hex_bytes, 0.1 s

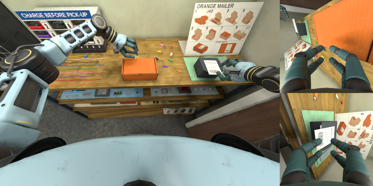R 435 369 341, 3 64 77, 4 -77 64, 21, tips 19 -19 131, 19 18 131, -19 19 131, -19 -19 131. L -32 381 485, 74 67 2, -67 74 6, 14, tips 18 15 131, 19 -15 131, -19 -15 131, -19 15 131. Base. Camera 1351, 0 88 48, 100 0 0

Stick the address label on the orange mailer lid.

7FF78D86B800800800CFD800800800800800800800800800800800800800800800800800800E06800800800800800800800800800800800800800800800
